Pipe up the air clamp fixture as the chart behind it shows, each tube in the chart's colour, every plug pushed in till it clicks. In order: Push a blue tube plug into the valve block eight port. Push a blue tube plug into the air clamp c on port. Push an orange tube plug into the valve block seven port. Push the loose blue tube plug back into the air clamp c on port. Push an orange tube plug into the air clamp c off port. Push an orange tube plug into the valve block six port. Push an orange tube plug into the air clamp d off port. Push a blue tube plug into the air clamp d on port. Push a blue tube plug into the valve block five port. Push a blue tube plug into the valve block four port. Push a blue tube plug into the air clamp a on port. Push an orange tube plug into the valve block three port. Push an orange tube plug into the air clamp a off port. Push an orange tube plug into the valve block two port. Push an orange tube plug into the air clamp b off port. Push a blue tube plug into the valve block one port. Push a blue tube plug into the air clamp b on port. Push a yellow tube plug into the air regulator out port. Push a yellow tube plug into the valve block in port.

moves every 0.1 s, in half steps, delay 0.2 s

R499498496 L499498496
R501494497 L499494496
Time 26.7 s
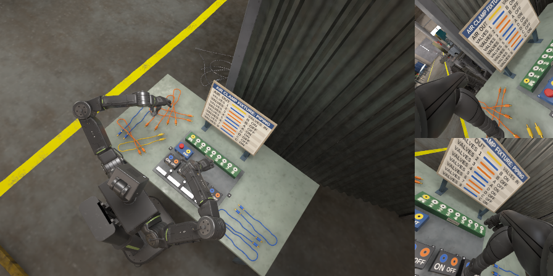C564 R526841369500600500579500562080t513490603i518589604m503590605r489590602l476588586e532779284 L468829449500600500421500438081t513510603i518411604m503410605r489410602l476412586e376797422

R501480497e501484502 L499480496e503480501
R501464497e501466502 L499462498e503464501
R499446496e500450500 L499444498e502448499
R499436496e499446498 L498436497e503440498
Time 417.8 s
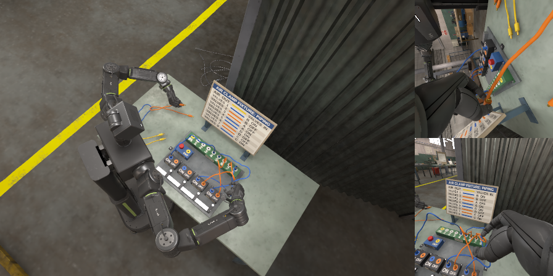C564 R555802333458582539568500574014t513521605i512558606m505537563r492533555l482533550e491778270 L490864483581558493511497599002t513470604i513450605m506462553r492465548l482465543e388818499

L468350493494480504500
L471350492493478506500
L471350492494478508500
L471350492493478510500
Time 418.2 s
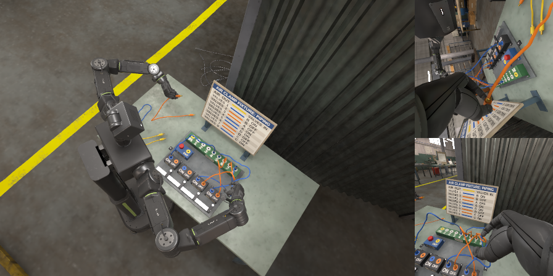C564 R555802333458582539568500574014t513521605i512558606m505537563r492533555l482533550e491778270 L485839482581558501499499600002t513470604i513450605m506462553r492465548l482465543e378807497

L470350493491478509500
L471350492491478509500
L471352492492478508500
L471352492492478508500e532488512
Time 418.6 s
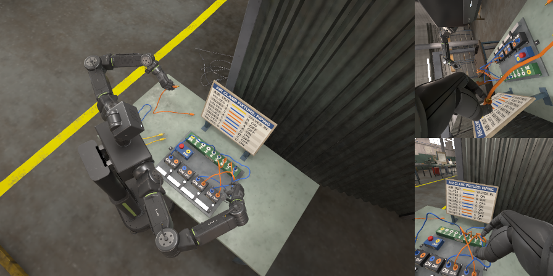C564 R555802333458582539568500574014t513521605i512558606m505537563r492533555l482533550e491778270 L480815481577563509487502599002t513470604i513450605m506462553r492465548l482465543e374802495

L470350493490478507500e547484517
L470350493490478507500e563474521
L471352492490478507500e574464522
L473364492492480508500e563450515
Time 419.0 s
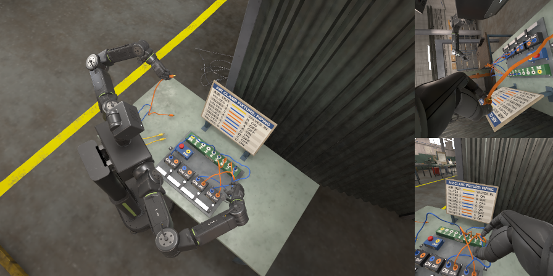C564 R555802333458582539568500574014t513521605i512558606m505537563r492533555l482533550e491777270 L475790481572567516474505596002t513470604i513450605m506462553r492465548l482465543e378800497

L477378492493482506500e537428501
L477390492492482508500e506408485
L477398492489478510500e484396471
L475406491488474512500e471396461
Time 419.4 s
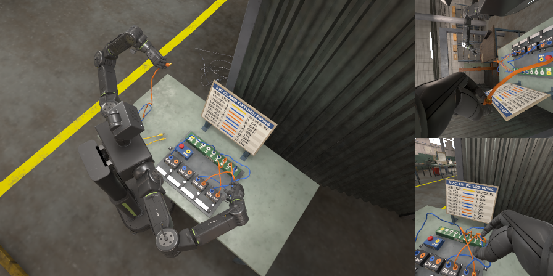C564 R555802333458582539568500574014t513521605i512558606m505537563r492533555l482533550e491778270 L471768480567571521463508593002t512471604i513450605m506462553r492465548l482465543e388792500

L478432495490478507500e473424466
Lt505474488r500499499
hold
L497496501500498500500
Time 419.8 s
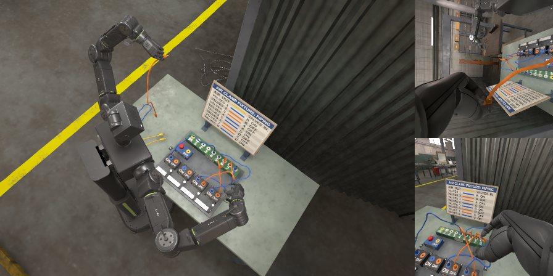C564 R555802333458582539568500574014t513521605i512558606m505537563r492533555l482533550e491778270 L468753478559577524451511587002t512471604i513450605m506462553r492465548l482465543e385776495

hold
hold
L501546498497494507500
L508594497493490512500
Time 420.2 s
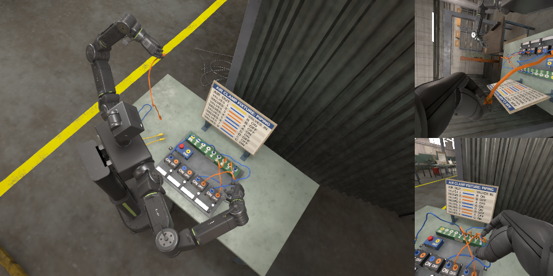C564 R555802333458582539568500574014t513521605i512558606m505537563r492533555l482533550e491778270 L468751479559577525449511585002t514470604i513450605m506462553r492464547l482465543e384774494

L514632498488488517500
L516644498488488517500
L518646499488488517500
L516646498489490515500t502475488i505525487
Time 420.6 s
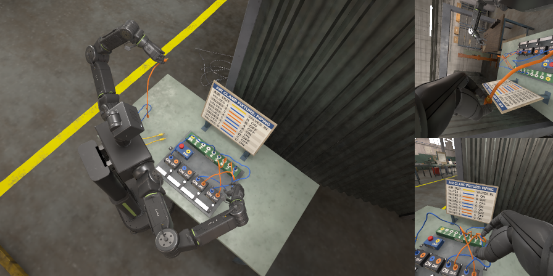C564 R555802333458582539568500574014t513521605i512558606m505537563r492533555l482533550e491778270 L469763478553581525445511582002t514470604i513450605m506462553r492464547l482465543e382780495

L519644496488488517500
L521644492487488518500
L530642487483486523500e501514503
L537640481480482526500e516504507
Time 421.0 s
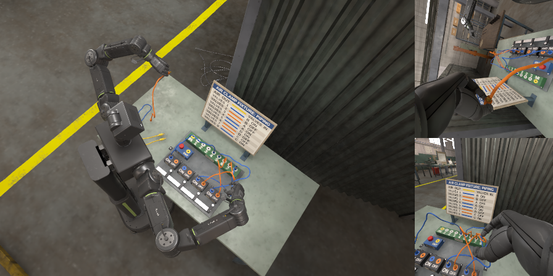C564 R555802333458582539568500574014t513521605i512558606m505537563r492533555l482533550e491778270 L472785479545586523439511578002t514471604i513450605m506462553r492464547l482465543e378790496

L547634473475478531500e540488513
L552632466472476534500e560482518
L559626461467472536500e579474520
L562624458464470537500e592474519
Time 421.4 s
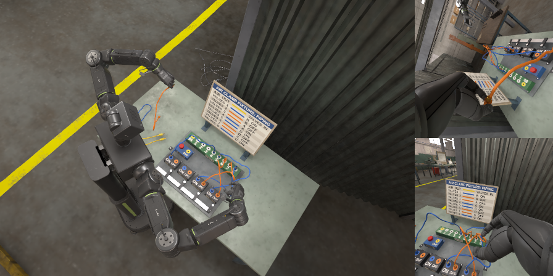C564 R555802333458582539568500574014t513521605i512558606m505537563r492533555l482533550e491778270 L478812476529594516429509570002t514471604i513450605m506462553r492464547l482465543e380792497

L564622458460468535500e605480516
L566622459459468534500
L566622459458468532500
L566624459457466529500
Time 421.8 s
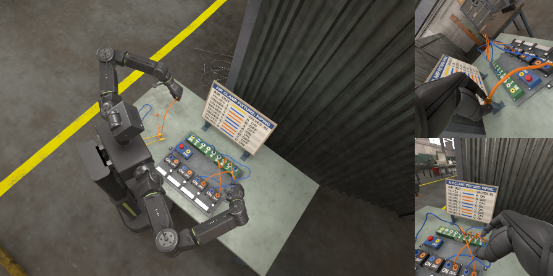C564 R555802333458582539568500574014t513521605i512558606m505537563r492533555l482533550e491778270 L486831469509600502419506558002t514471604i513450605m506462553r492464547l482465543e395788500

L567624457454466525500
L568622456453464523500e606560497
L573616449452462520500e605570490
L580610443453458518500
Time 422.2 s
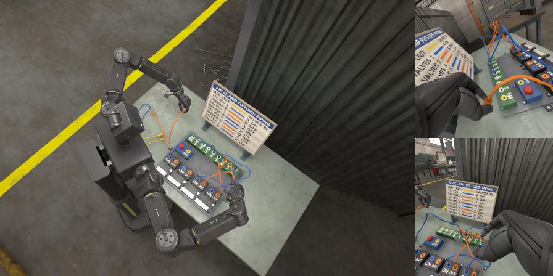C564 R555802333458582539568500574014t513521605i512558606m505537563r492533555l482533550e491778270 L498854461490596475408501539002t513471604i513450605m506462553r492464547l482465543e413791502

L588598434454456515500
L593584428456456511500
L597568418460456506500
L600558413464458502500
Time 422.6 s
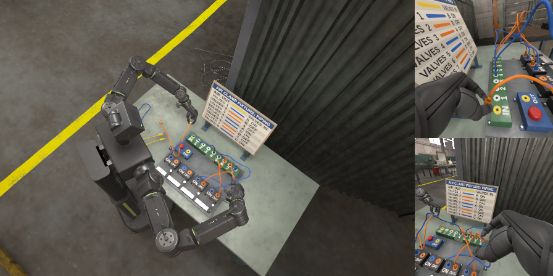C564 R555802333458582539568500574014t513521605i512558606m505537563r492533555l482533550e491778270 L511872451488584447402497518002t513471604i513450605m506462553r492464547l482465543e429803500

L593546414472464499500
L583538421477472497500
L570530430487486494500
L557526440495498491500e555544450
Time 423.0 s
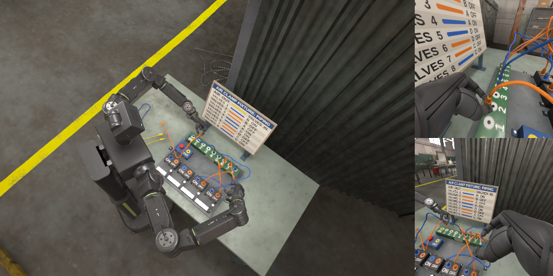C564 R555802333458582539568500574014t513521605i512558606m505537563r492533555l482533550e491777270 L527882437499571429400495497002t513471604i513450605m506462553r492464547l482465543e443816492

L543520451501506492500e546536455
L530512461503510493500e536526463
L517506477504508495500e521516477
L507502488
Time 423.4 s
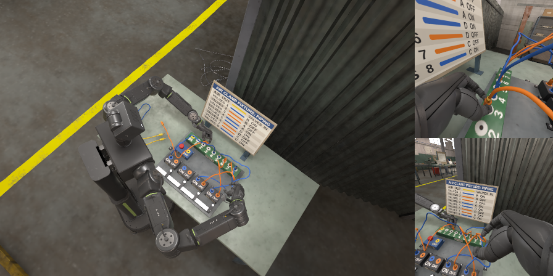C564 R555802333458582539568500574014t513521605i512558606m505537563r492533555l482533550e491778270 L538888426503567426400498493002t511471604i514450605m506462553r492464547l482465543e452824484

hold
L498496499501500498500t507474488
hold
L497498501
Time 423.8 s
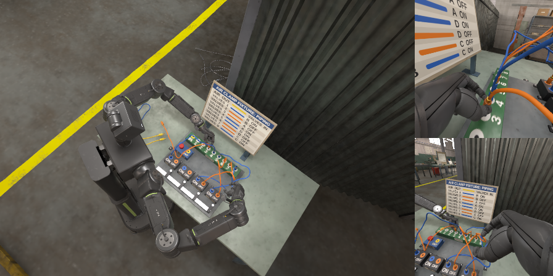C564 R555802333458582539568500574014t513521605i512558606m505537563r492533555l482533550e491778270 L540889423502568427400500497002t511471604i514450605m506462553r492464547l482465543e455826482

hold
hold
hold
hold
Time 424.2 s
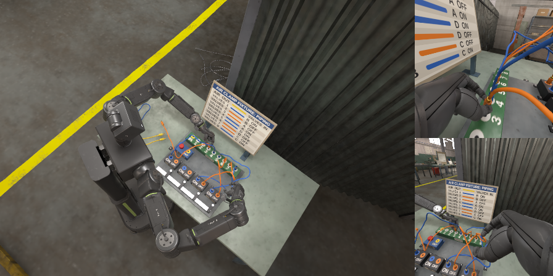C564 R555802333458582539568500574014t513521605i512558606m505537563r492533555l482533550e491778270 L540888423502569427400500497002t512471604i514450605m506462553r492464547l482465543e455826482

hold
hold
hold
hold
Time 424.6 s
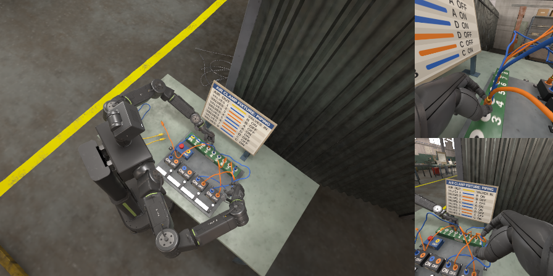C564 R555802333458582539568500574014t513521605i512558606m505537563r492533555l482533550e491778270 L540889423502569427400500497002t512471604i514450605m506462553r492464547l482465543e455826482

hold
hold
hold
hold
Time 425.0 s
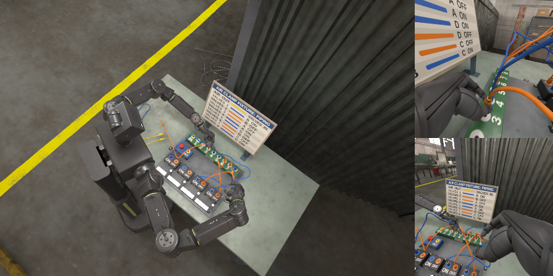C564 R555802333458582539568500574014t513521605i512558606m505537563r492533555l482533550e491778270 L540889423502569427400500497002t512471604i514450605m506462553r492464547l482465543e455826482

hold
hold
hold
hold
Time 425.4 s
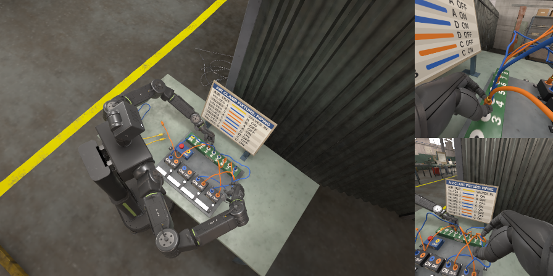C564 R555802333458582539568500574014t513521605i512558606m505537563r492533555l482533550e491778270 L540889423502569427400500497002t512471604i514450605m506462553r492464547l482465543e455826482

hold
hold
hold
Lt506474487i504524488
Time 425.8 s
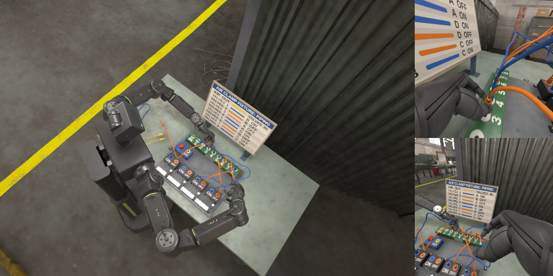C564 R555802333458582539568500574014t513521605i512558606m505537563r492533555l482533550e491778270 L540889423502569427400500497002t513471604i514450605m506462553r492464547l482465543e455826482

hold
hold
hold
hold
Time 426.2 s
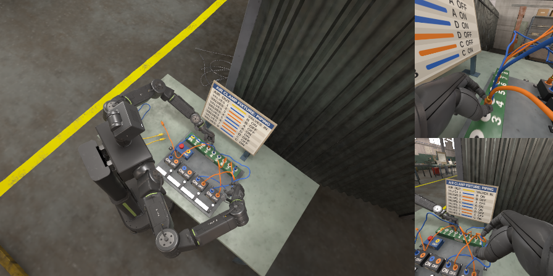C564 R555802333458582539568500574014t513521605i512558606m505537563r492533555l482533550e491778270 L540889423502569427400500497002t514471604i514450605m506462553r492464547l482465543e455826482

hold
hold
hold
hold
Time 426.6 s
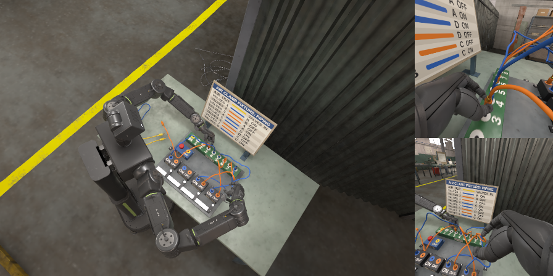C564 R555802333458582539568500574014t513521605i512558606m505537563r492533555l482533550e491778270 L540889423502569427400500497002t514471604i514450605m506462553r492464547l482465543e455826482

hold
hold
hold
hold
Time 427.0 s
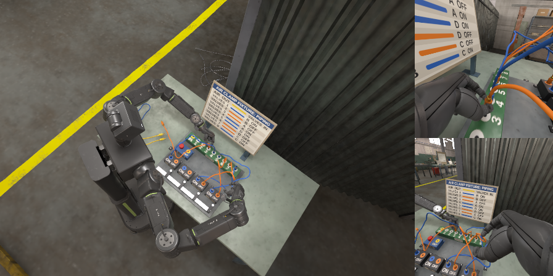C564 R555802333458582539568500574014t513521605i512558606m505537563r492533555l482533550e491778270 L540889423502569427400500497002t515471604i514450605m506462553r492464547l482465543e455826482

hold
hold
hold
hold
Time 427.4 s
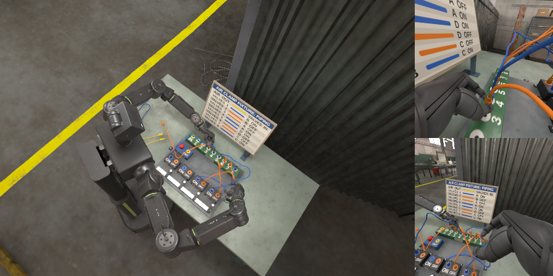C564 R555802333458582539568500574014t513521605i512558606m505537563r492533555l482533550e491778270 L540889423502569427400500497002t515471604i514450605m506462553r492464547l482465543e455826482

hold
hold
hold
hold
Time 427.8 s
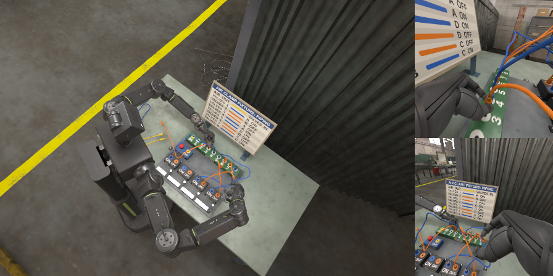C564 R555802333458582539568500574014t513521605i512558606m505537563r492533555l482533550e491778270 L540889423502569427400500497002t515471604i514450605m506462553r492464547l482465543e455826482

hold
Lt503474488
hold
hold
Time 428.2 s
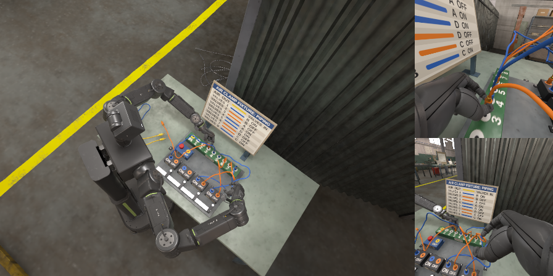C564 R555802333458582539568500574014t513521605i512558606m505537563r492533555l482533550e491778270 L540889423502569427400500497002t515471604i514450605m506462553r492464547l482465543e455826482

hold
hold
hold
hold
